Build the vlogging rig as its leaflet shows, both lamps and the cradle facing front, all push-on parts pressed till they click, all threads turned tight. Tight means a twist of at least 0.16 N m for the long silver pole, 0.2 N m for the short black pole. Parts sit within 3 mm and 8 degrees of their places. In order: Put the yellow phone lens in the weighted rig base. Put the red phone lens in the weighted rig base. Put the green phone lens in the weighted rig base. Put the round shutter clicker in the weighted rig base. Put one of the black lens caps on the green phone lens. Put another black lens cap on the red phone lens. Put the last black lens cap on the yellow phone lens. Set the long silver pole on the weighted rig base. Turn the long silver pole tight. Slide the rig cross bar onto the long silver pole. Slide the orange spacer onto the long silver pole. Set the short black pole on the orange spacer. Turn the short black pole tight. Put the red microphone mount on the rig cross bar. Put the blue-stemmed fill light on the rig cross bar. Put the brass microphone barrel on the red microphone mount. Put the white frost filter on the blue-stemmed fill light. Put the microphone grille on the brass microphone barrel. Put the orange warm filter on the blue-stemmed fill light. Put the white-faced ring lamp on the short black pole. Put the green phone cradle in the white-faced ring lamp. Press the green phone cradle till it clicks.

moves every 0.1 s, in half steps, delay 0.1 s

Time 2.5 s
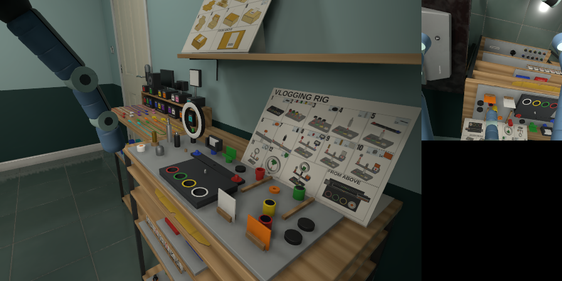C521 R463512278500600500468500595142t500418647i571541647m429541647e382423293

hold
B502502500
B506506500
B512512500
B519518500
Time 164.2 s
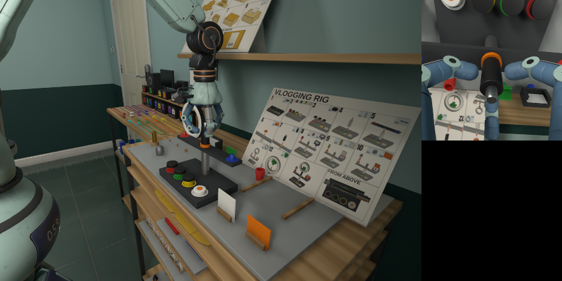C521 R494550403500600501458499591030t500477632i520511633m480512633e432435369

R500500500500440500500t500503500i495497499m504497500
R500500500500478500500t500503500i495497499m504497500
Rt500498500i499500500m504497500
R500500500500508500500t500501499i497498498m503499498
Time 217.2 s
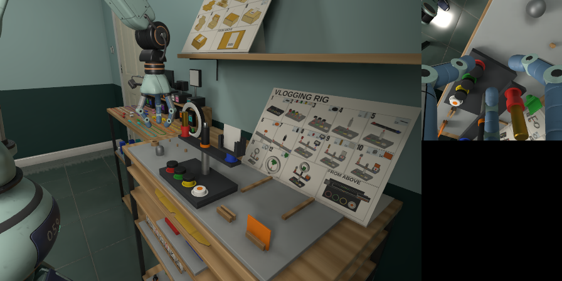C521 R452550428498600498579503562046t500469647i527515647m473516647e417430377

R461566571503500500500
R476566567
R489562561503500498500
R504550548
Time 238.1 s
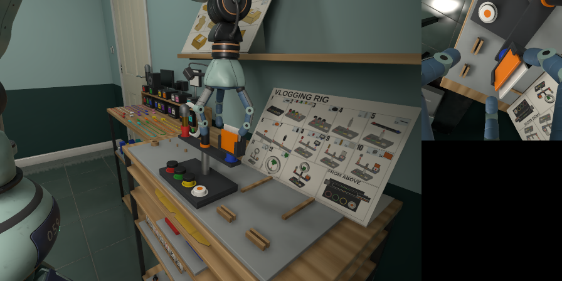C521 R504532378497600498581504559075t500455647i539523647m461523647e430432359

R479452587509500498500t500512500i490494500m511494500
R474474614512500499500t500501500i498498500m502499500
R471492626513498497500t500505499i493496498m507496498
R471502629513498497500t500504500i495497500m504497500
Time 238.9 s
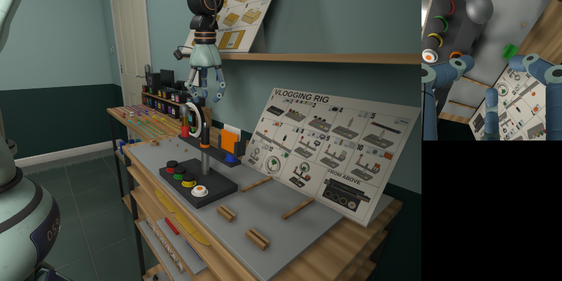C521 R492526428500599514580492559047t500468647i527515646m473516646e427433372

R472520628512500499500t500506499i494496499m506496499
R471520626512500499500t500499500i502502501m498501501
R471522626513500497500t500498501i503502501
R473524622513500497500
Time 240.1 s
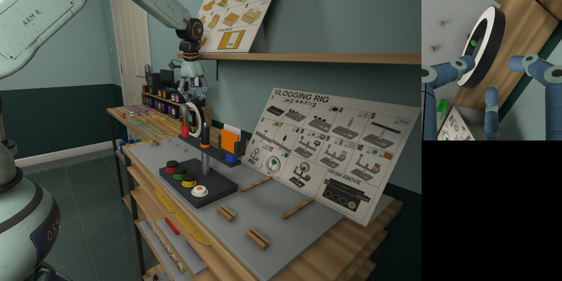C521 R480536483502596527580483558046t500469647i526515646m473516647e431450398

hold
hold
R502518499t500505500i496498500m505497500
R503536500
R501538502t500505500i496498500
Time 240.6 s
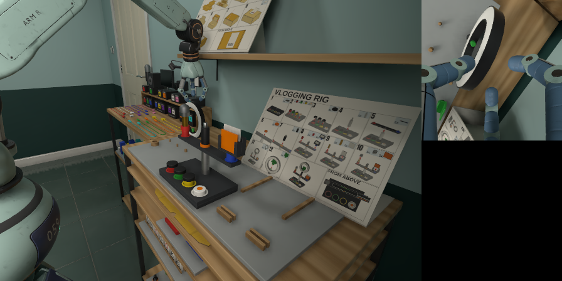C521 R480539483502596527580482558042t500471647i525515646m475514647e431451399

R500526500t500505500i496498500m505497500
R499514498t500505500i496498500m505497500
Rt500505500i496498500
Rt500505500i496497500m505497500
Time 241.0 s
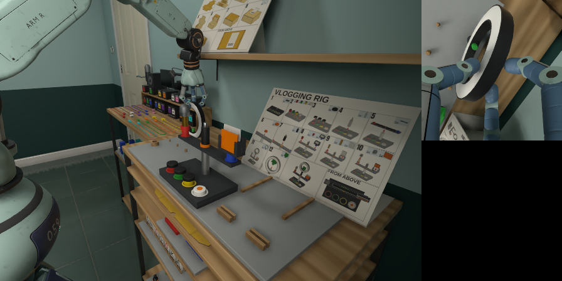C521 R480544483502596527580482558030t500477647i521512646m481511647e432452400

Rt500501500i496497500m505497500
Ri496497500m501500500
Ri495497499
Rt500500499i495497499
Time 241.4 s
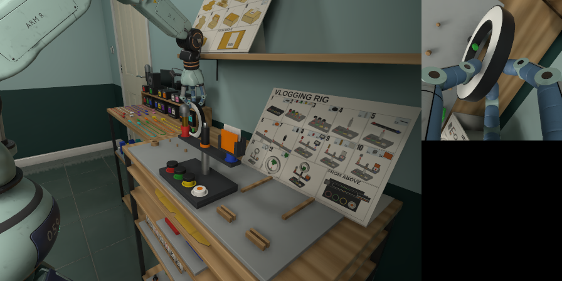C521 R480544483502596527580482558025t500478647i517511647m483510647e432452400

hold
Ri496497500
Ri496497500
Ri496496500
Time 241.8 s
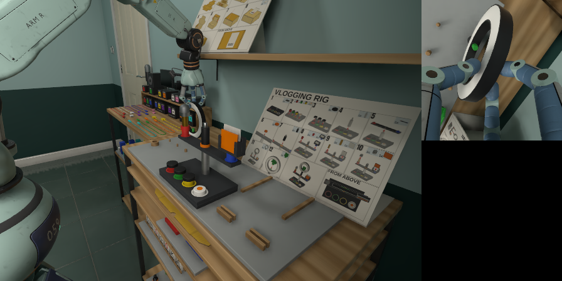C521 R480544483502596527580482558024t500477647i514509647m483511647e432452400

Rt500505498i494495497m507495497
Rt500516493i483489488m519488489
Rt500525487i473483478m529483479
Rt500527486i472482476m526484479
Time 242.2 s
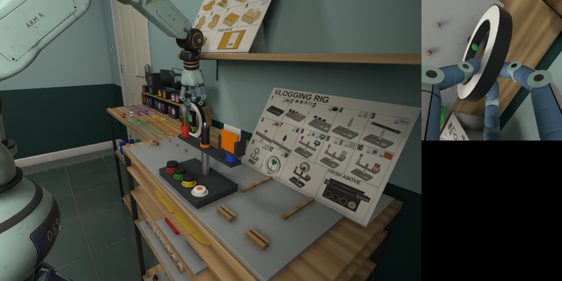C521 R480544483502596527580482558014t500478646i507508645m491507644e432452400

R501498502502500499500t500527485i479481480m520485483
Ri484481483m516484486
Rt500526486i485481484
R500498500i485480484
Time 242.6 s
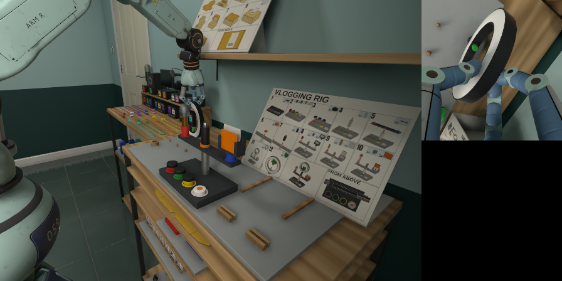C521 R480544483502596527580482558009t500479645i502508642m495507642e432452400

R500484497
R500468490i486479483m515483486
R502458463
R503456432t500527485i486479484m514483487
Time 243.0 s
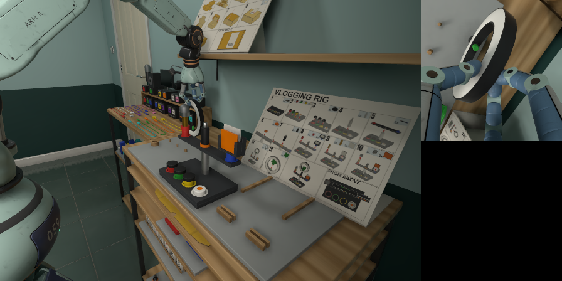C521 R480539481502596527580482558008t500478646i502506642m496506641e430448396

R505452415
R507450411i487480485m512484488
R508448413
R512446415
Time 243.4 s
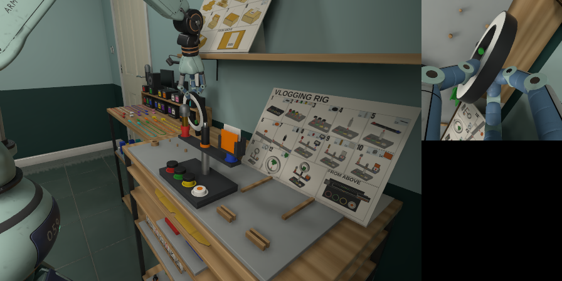C521 R481529463502596528580481558008t500478646i502506642m496505641e426437382

R515446415t500528484i488480486m511484489
R518444418
R522442420497498502500
R523442422495498504500i490479487m510483490
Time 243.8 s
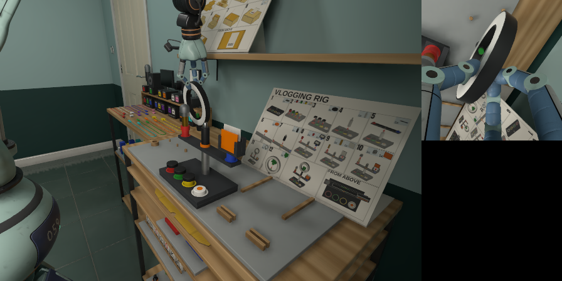C521 R485516445502596528580481558008t500478646i502506642m496505641e421430371

R526442422494498505500
R527440421493498508500t500529483m509483490
R530442421493498508500
R531448423493498508500i491479488m507483491
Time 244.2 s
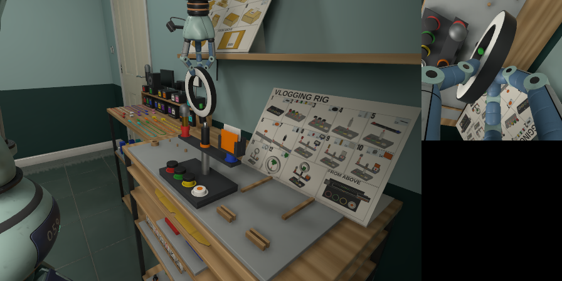C521 R490504427497597525579487560007t500477646i503505642m496505641e420428364

R528456425492498509500
R523468429492498509500
R516484442495498506500t500530482i493479488m506483491
R507498457495498504500
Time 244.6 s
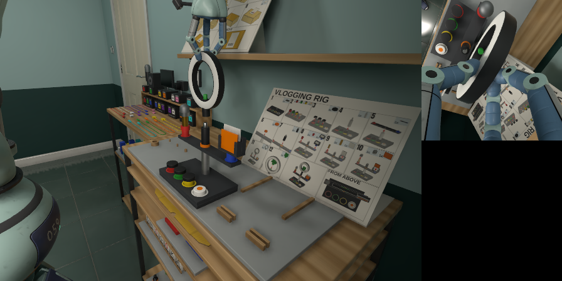C521 R496495411491598520579495561007t500477646i502505643m496505642e422428362

R500504470
R498506481i494478489m505483493
R498504491
hold
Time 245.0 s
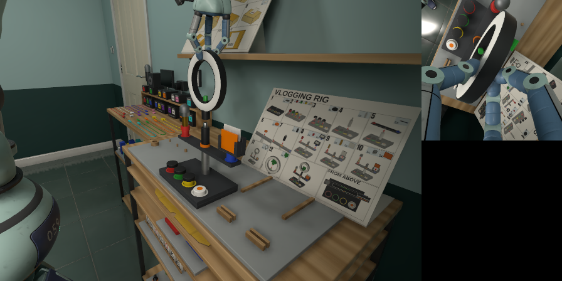C521 R496496405490598519578496562007t500477646i503505643m496505642e422428360

R500500500t500531481i494479489m503482492
hold
hold
R502504499501500502500
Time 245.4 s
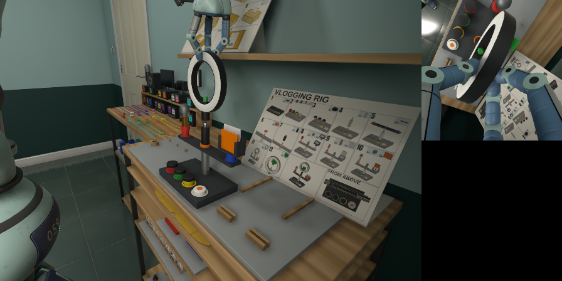C521 R496496405490598518578496562007t500477646i503505643m496505642e422428360

R506506498501500504500
R506508498
R503508500501500502500i495480490m502482493
hold
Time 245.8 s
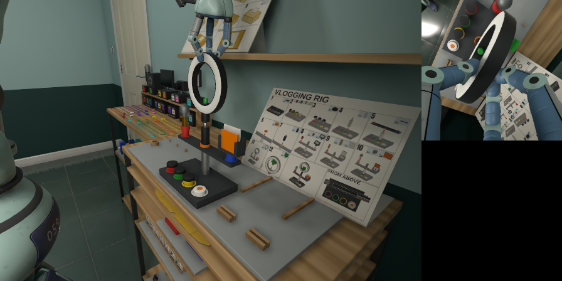C521 R496498405488597519578498562007t500477646i503505643m496505642e423429361

hold
hold
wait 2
R498502501
R498504501
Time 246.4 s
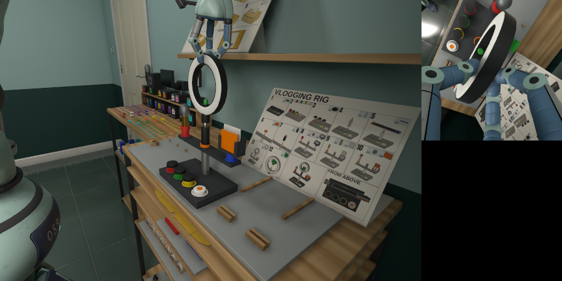C521 R496498405488597519578497562007t500477646i503505643m496505642e423429361

R498506501
R499508498
R499510498
R500510500
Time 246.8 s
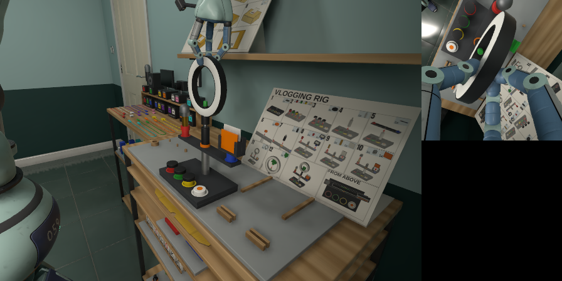C521 R496500405488597519578498562007t500477646i503505643m496505642e423429361

R501510502
R500510500
R500510500
R500510500
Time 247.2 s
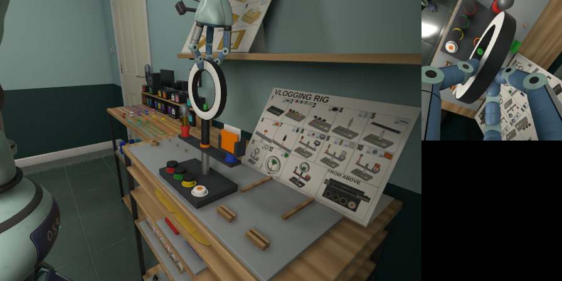C521 R496501405488597519578497562007t500477646i503505643m496505641e423429361

R500500500
hold
hold
hold
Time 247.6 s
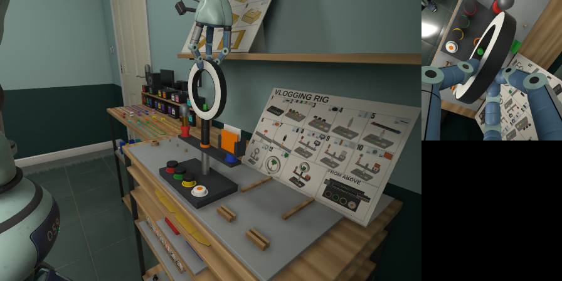C521 R496501405488597519578498562007t500477646i503505642m496505641e423429361

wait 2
R500504500t500542468i489477485m508479489
R500510500t500549453i475472467m523474472
R502514499t500549450i473471464m524473469
R502518499t500546458
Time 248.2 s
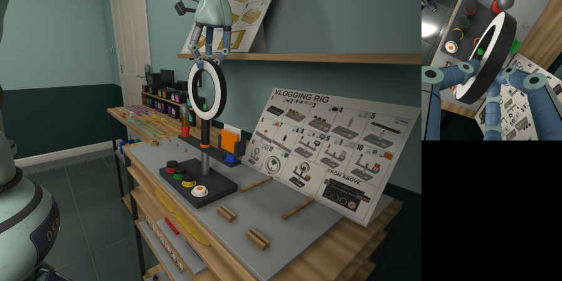C521 R496502405488597520578497562007t500477645i502505642m496505641e423429361

R501522502t500546459i474471464
R500524500t500545467i465477451m535478455
R502524499
hold
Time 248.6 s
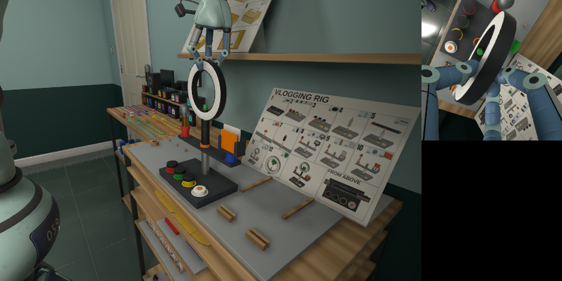C521 R496503405488597520579497562007t500477643i502505642m496505641e423429361

Rt500544469m534478456
hold
Rt500535479i470480466m529481469
R503514500t500513495i488492491m512492492
